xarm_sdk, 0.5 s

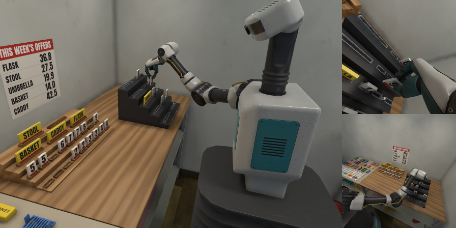R 562 -629 222, 6 -29 -95, 100 -3 7, 3, tips 15 37 124, 24 55 126, 6 55 126, -10 42 56, -22 42 51. Base. Camera 185 607 619, 17 -88 -44, -97 -23 9
arm.set_servo_cartesian([562.0, -628.8, 222.2, 176.0, 16.9, 87.4])
arm.set_gripper_position(30)
arm.move_thumb(15.0, 36.6, 124.3)
arm.move_index(23.9, 55.1, 125.7)
arm.move_middle(6.2, 54.9, 125.7)
arm.move_ring(-10.5, 42.1, 55.8)
arm.move_little(-22.0, 41.6, 51.0)
base.move(0.0, 0.0, 0.0)

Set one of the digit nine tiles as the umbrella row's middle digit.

arm.set_servo_cartesian([535.6, -645.7, 179.7, 175.8, 16.2, 88.3])
arm.set_gripper_position(0)
arm.move_thumb(16.7, 48.7, 120.4)
arm.move_index(23.0, 49.0, 123.7)
arm.move_middle(5.8, 49.0, 122.9)
arm.move_ring(-10.7, 42.3, 55.6)
arm.move_little(-21.6, 41.6, 50.8)
